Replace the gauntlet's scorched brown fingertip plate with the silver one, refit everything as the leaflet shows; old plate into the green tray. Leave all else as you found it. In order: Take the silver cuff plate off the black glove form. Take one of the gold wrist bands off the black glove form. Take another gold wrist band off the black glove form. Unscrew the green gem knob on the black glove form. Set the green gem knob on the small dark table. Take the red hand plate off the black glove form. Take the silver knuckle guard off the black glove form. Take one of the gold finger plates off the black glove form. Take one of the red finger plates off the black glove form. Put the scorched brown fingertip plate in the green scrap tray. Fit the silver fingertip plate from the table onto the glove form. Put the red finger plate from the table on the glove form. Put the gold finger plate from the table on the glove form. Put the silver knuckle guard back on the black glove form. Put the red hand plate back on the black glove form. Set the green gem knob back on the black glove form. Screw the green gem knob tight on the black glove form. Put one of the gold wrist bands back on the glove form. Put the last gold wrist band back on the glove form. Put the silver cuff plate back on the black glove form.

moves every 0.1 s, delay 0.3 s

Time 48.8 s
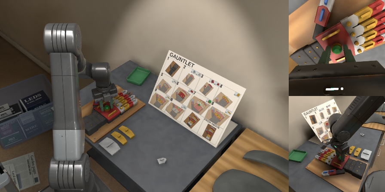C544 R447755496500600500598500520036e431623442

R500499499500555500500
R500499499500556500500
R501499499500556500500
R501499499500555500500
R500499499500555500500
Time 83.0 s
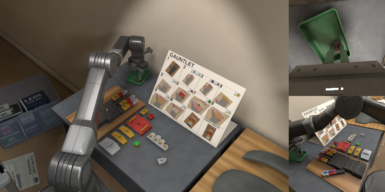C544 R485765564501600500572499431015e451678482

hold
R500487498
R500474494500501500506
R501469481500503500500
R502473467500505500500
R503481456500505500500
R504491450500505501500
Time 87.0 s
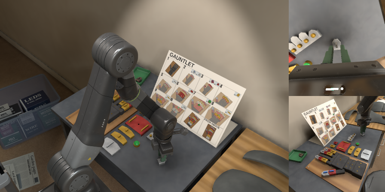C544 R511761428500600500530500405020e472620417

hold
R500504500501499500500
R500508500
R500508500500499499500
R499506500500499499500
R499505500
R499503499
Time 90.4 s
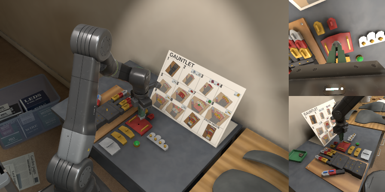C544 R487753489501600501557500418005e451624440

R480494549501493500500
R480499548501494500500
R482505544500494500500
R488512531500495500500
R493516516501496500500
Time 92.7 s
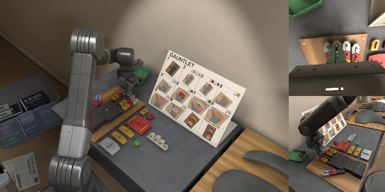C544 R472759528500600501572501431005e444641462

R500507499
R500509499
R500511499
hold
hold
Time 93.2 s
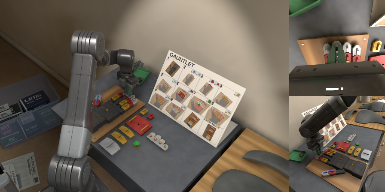C544 R472761528500600501572501431005e444642463

R500505499
R500501499500500500510
R500500498500500500509
hold
hold
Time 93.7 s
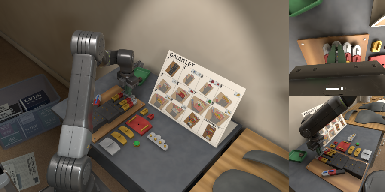C544 R472761528500600500572500431005e444642462

hold
hold
R500499499
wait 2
R501488498
R503476496500500500506
R511473486
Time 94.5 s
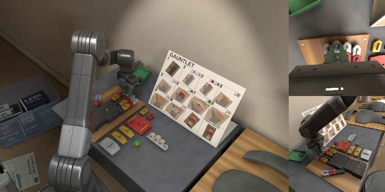C544 R472761528500600500572500431014e444642462

R519479476
R527491467
R531503463
R533511461
R533514461
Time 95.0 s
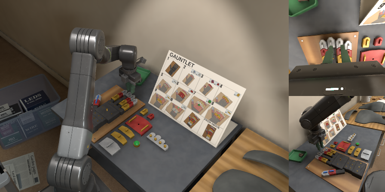C544 R478751521500600501572501431020e448634454

R532514461
R529515464500501499500
R523514472
R515512481
R507506490499500500500
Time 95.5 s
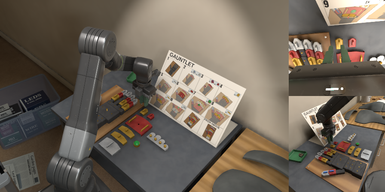C544 R496757500500600501572501431020e458632448

hold
hold
hold
hold
R499504499
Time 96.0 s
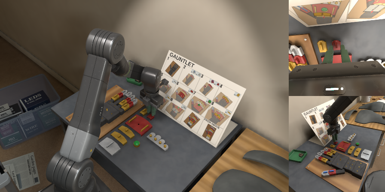C544 R501761494500600500572500430020e462633448

R499509499501499500500
R499509499
R500506499
R500504500
R500503500
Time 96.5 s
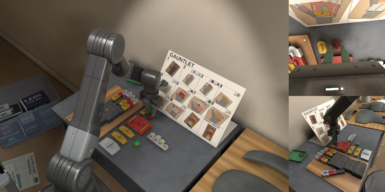C544 R501764494500600500572500431020e462634449

hold
hold
R499499499500500500480
hold
R500499499
hold
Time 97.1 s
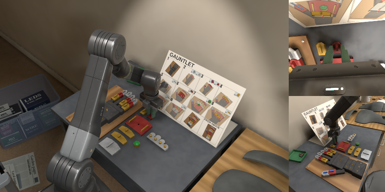C544 R501766494500600501572500431020e462635450

hold
hold
R499493499
R498485501
R490474507
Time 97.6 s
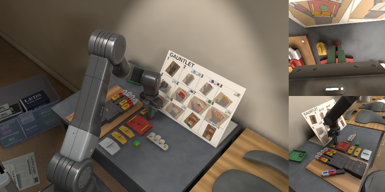C544 R501766494500600500572500431005e463635450

R481469515
R471473523
R464482529
R460489533
R459493534
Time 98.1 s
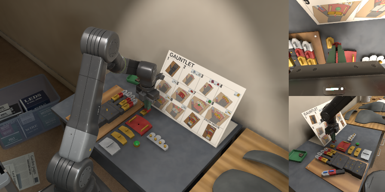C544 R493754500500600500572500431005e455630447

R460497534
R462501532
R472507523
R483511513
R492508505
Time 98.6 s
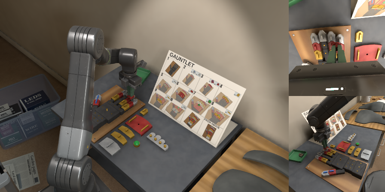C544 R472751519500600500572500431005e443633454

hold
hold
hold
R500503498
R500507498
R500509498
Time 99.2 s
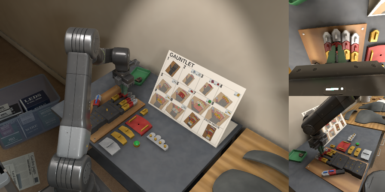C544 R467754523500600500572500431005e441635457

R500508498
R500507499
R500506499
R500506499
R500506499
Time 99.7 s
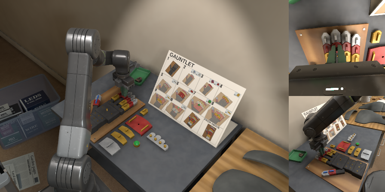C544 R467759522500600500572500431005e442637459

R500509499
R500511498
hold
hold
R500505498
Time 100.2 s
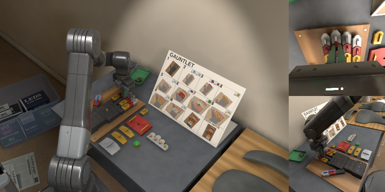C544 R467760523500600501572500431005e442638460

R500501498499500501510
R500500498500500501509
R500500498500500500500
hold
hold
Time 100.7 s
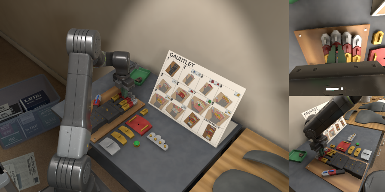C544 R467760523500600500572500431005e442638459

hold
hold
hold
R501489497
R504479495500500500506
R514478488
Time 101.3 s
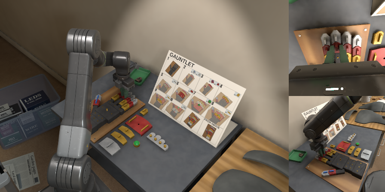C544 R467760523500600500572500431014e442638459

R525486478
R533497472
R536507469
R536514469
R534516471
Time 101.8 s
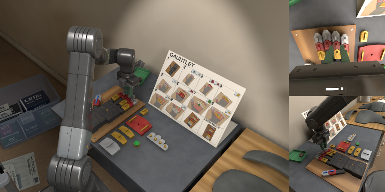C544 R477753515500600500572500431020e447632452

R525516478
R515514486
R506508493
hold
hold
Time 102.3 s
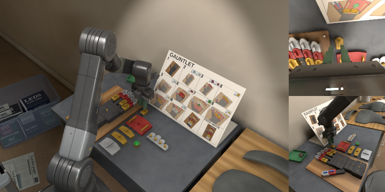C544 R492761502499600500572501431020e456634451

hold
R500504500
R500508500
R499508499
R499505499500500499500
R500503499
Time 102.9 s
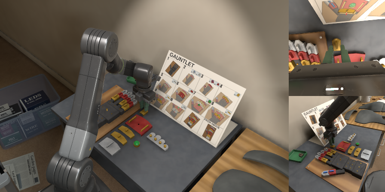C544 R493763502500600500572500431020e457635452

R500503499
hold
hold
R500499499500500500480
hold
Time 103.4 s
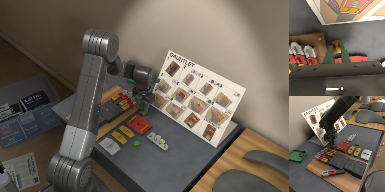C544 R492766502501600500572499431020e457636454

hold
hold
hold
hold
hold
hold
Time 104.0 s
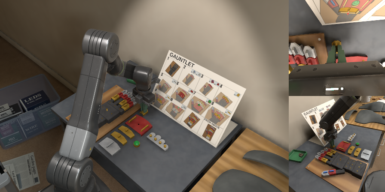C544 R492766502501600500572499431005e457636454

R499494499
R498487500
R493477502
R486469506
R475469511
R467475515
R461482518
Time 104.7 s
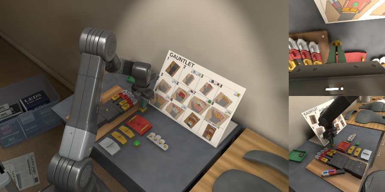C544 R489757503501600500572499431005e453631450

R459488519
R459496519
R463503517
R475510512
R487514505
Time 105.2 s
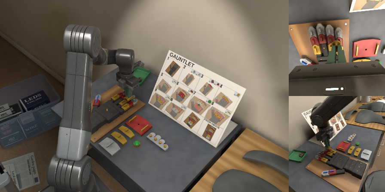C544 R469749513501600500572499431005e441629449

R496509500
R499502499
R500499499
R500499499500501500500
hold
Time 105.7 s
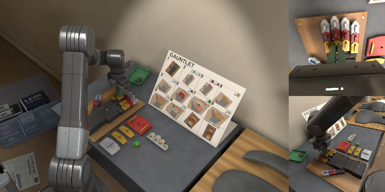C544 R462753517501600500572499431005e438632453

hold
R500503498
R500507498500499499500
R500509499
R499509499
R500507499501500500500
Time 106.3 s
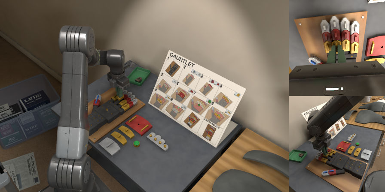C544 R462755517501600499572499430005e438632454

R500506499
R500505499
R500507499
R500510499
R500511499
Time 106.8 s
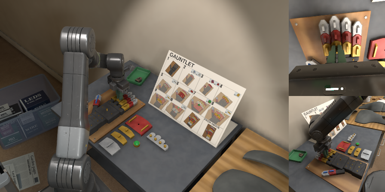C544 R462758517501600500572499431005e438634456

hold
R500511499
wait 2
R500506499
R500501499500500500510
R500500499500500500509
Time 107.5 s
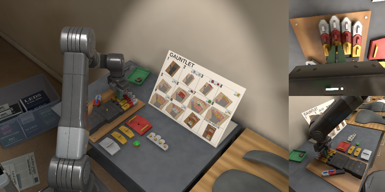C544 R462758517501600500572499431005e438634456

hold
hold
hold
hold
hold
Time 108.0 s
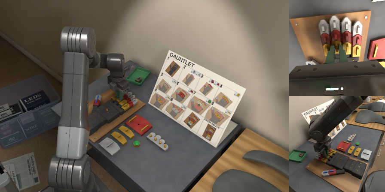C544 R461759517501600500572499431015e438634456

hold
R501488497
R503478494500500500540
R511477483500500500540
R520483472500500500540
R527492463500500500540
R529500459500500500540
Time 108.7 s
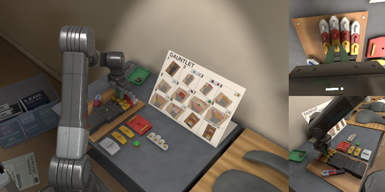C544 R463753515501600500572499431014e439630451

R529505458500500500540
R529507459500500500540
R529507459500500500540
R529507458500501500531
R529507458
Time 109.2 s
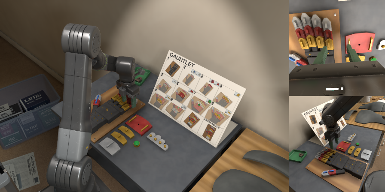C544 R477752495501600500572500431069e447624441

R529507459
R529507459
R529507459
R528508459
R526509462
